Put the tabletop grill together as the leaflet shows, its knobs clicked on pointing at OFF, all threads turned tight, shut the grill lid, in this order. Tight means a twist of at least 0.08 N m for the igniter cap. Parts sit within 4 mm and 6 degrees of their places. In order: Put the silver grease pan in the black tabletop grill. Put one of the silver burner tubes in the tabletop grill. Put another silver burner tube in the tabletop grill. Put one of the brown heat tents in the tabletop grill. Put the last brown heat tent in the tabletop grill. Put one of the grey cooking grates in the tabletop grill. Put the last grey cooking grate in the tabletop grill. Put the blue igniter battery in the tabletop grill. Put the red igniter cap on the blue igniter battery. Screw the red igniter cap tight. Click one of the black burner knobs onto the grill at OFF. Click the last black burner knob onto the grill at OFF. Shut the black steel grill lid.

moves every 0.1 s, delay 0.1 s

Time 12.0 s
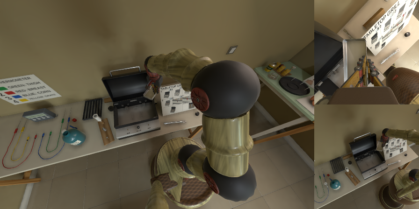C557 R495655378508598516590500457002e531537285

R453527471500474501500
R452531477501473501500
R452535483502472501500
R456540489503473501500
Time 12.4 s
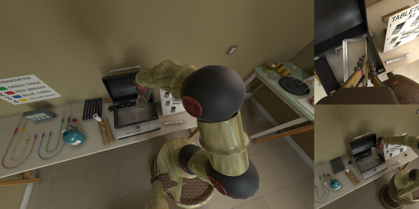C557 R475667368502598519600500493002e526539284

R462545494503475501500
R474552497502482502500
R485556499501490502500
R494555499501495502500
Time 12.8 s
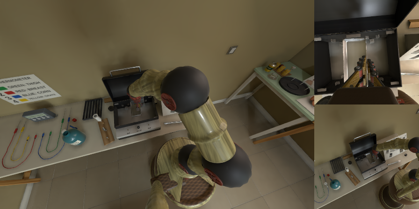C557 R461687365496598522597499522002e516545292

R498549499501497501500
R500538498
R500527498
R501514499
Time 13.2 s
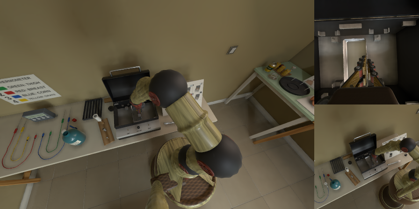C557 R460706365494597522597500526002e508555301

hold
hold
hold
hold
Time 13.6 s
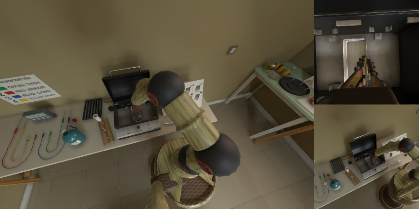C557 R460709365494597522597500526002e506557302

hold
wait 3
R502503498
R503508497501499500500
R502509497
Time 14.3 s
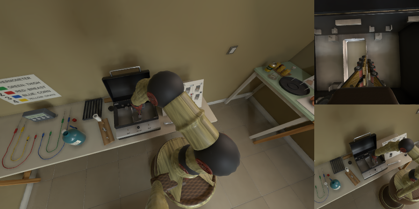C557 R460710365494597522597500526002e506558303

R501506498
R501505499
R502505500
R502503500
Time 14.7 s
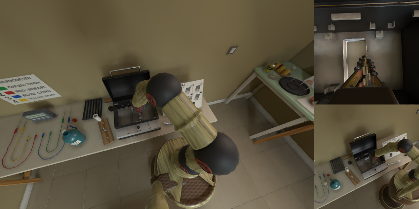C557 R460713364494597523596500527002e505560303

hold
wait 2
R501498499500500500512
hold
hold
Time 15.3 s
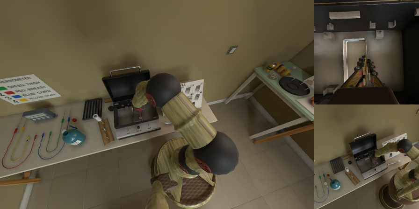C557 R460715364494597523596500526002e505561304

hold
hold
hold
hold
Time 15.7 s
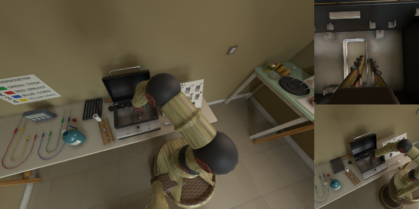C557 R460714364494597523596500526018e505561304

hold
R502483499
R502467499
R502450501
R504443501500500500513
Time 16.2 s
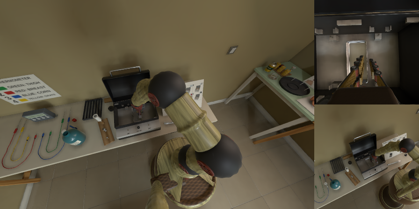C557 R460706364494597523596500527018e507557301

R506438506500500501500
R510440511500500501500
R517447520501500502500
R525454528502500502500
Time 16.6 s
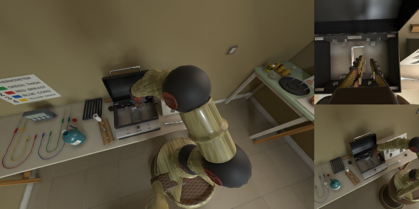C557 R462682368492597524596501527026e517545292

R531460535503500502500
R535464538503500502500
R538469538503500502500
R540472538503500501500
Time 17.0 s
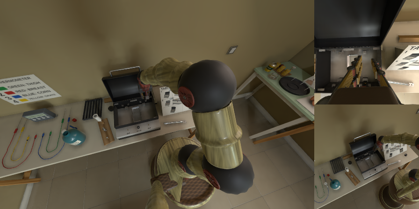C557 R475666383488595528596504527031e525540289

R543477538503501499500
R544483538
R540496541499501499500
R533509544494500500500
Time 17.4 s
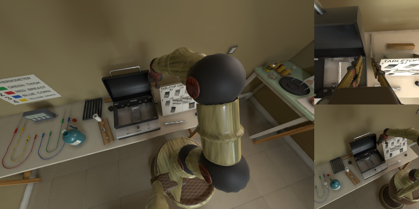C557 R492658399488595530596504527031e530538292

R519521545490500501500
R507528543488499503500
R497533539486499504500
R492534535485499505500
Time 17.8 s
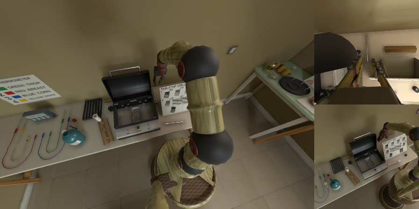C557 R498668418485598514596511527031e529547314

R490539529486499505500
R491547520490498504500
R492554510495499503500
R492556502499500502500
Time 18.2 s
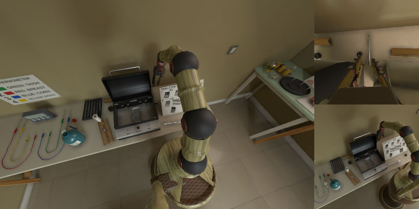C557 R494687428480598494594521526031e526566339

R492554497
R491550496
R492541497
R494530497
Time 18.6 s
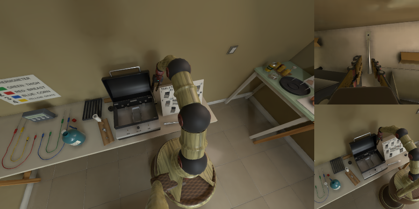C557 R490709428478597493594523525031e524579348

R496518497
R499506498
hold
hold
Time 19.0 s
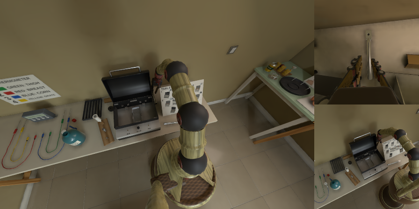C557 R489716428478597494594522526031e522584350

hold
R500514500
R500529501
R500533500499500500500
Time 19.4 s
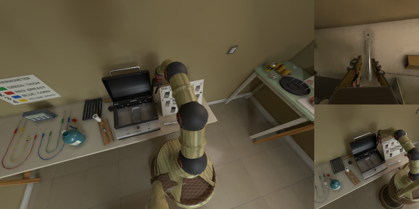C557 R489720428478597494594522526031e522585351

R500523501500501500500
R500511500
hold
hold
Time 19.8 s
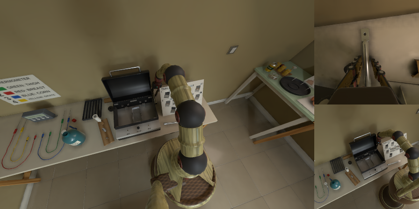C557 R488729428478597494594522525031e521593354

R501499498500500500469
hold
hold
hold
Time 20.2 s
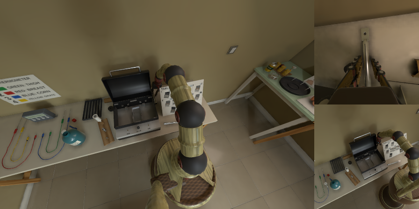C557 R488729428479597494594522525031e521593354

hold
hold
hold
hold
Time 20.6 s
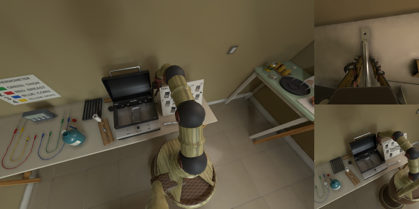C557 R488729428479597494594522525027e521593354

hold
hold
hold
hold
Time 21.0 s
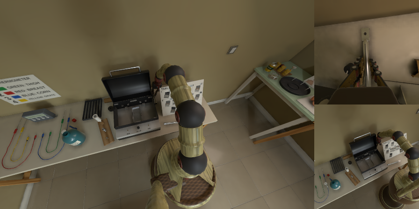C557 R488729428479597494594522525017e521593354

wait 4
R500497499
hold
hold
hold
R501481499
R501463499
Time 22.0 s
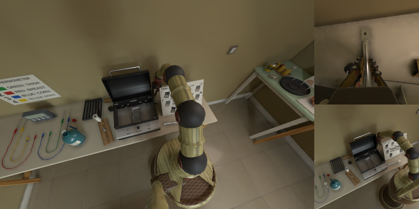C557 R488729428479597494594522525017e521593354

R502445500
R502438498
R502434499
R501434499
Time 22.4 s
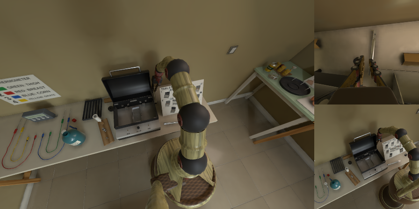C557 R489707428478597495594522525013e523580348

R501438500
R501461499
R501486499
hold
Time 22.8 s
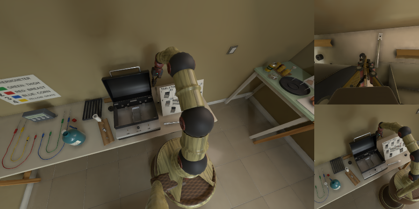C557 R489687429478597495594522525000e524568342

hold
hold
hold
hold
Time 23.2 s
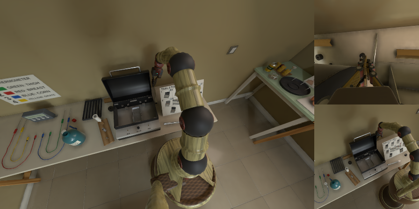C557 R489687429478597494594522525000e524569342

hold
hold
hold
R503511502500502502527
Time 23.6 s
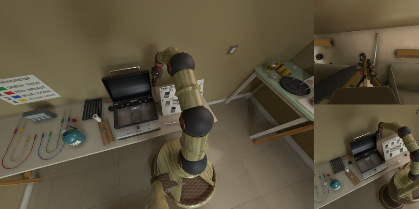C557 R489687429478597494594522525000e524569342

R505526504500504504500
R507541506499505506500
R508546508500506506500
R509546508500507506500
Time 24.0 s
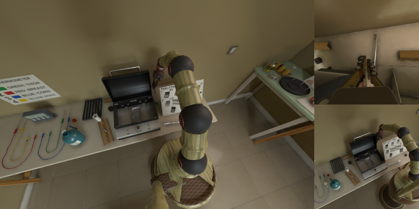C557 R490700431473596494594528519005e525574347

R508540506500506506500
R506530504500505505500
R504520502500503503500
R502509501501502502500
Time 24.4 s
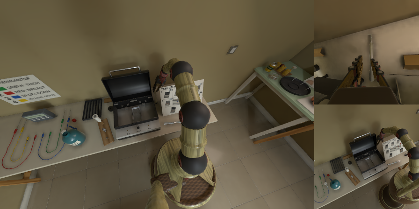C557 R493716433465594495593535511027e529586352

hold
hold
hold
R500513499
